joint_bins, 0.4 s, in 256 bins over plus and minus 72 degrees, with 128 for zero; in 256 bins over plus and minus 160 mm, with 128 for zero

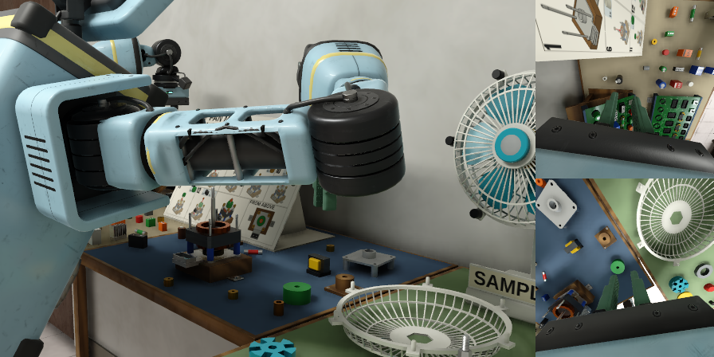R joints 130 71 -79 125 -77 104 -105, 399 -331 172, 0 -1 -100, -34 -94 1, 22. L joints 149 52 -110 73 -75 97 99, 578 424 210, 0 0 -100, -98 17 0, 24. Torso joints 341. Base. Camera -301 -998 371, 65 74 -17, 76 -65 1

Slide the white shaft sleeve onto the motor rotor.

128 128 128 128 128 128 128 52 122 120 120 110 131 119 190 57 128 128 128 128
